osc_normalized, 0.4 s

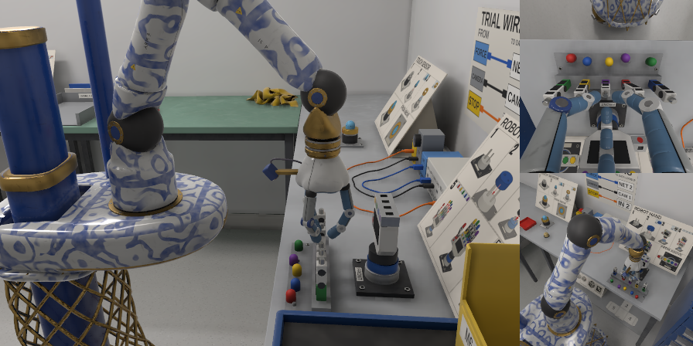R 434 -164 903, 0 0 -100, 55 84 0, 20, tips 0 -18 147, 15 9 147, -15 9 146. Base. Camera 378 -903 1311, -7 93 -37, 100 6 -4

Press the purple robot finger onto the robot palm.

[0.003, -0.010, -0.124, -0.003, -0.013, -0.014, 0.72, 0.000, 0.000, 0.000, 0.000, 0.000, 0.000, 0.000, 0.000, 0.000, 0.000, 0.000, 0.000]
